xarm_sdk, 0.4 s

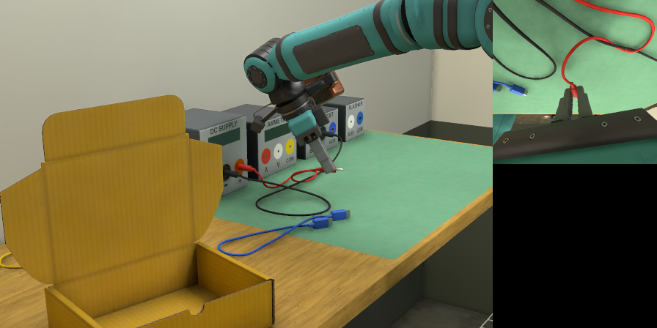R 572 -129 914, -32 -35 -88, 69 -72 3, 11. Base. Camera -362 971 1340, 70 -66 -28, -69 -72 -2
arm.set_servo_cartesian([572.0, -128.8, 913.6, 178.1, 28.1, 43.1])
arm.set_gripper_position(83)
base.move(0.0, 0.0, 0.0)

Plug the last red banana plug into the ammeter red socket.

arm.set_servo_cartesian([588.1, -135.9, 918.2, 177.5, 29.3, 77.4])
arm.set_gripper_position(0)
base.move(0.2, 0.0, 0.0)
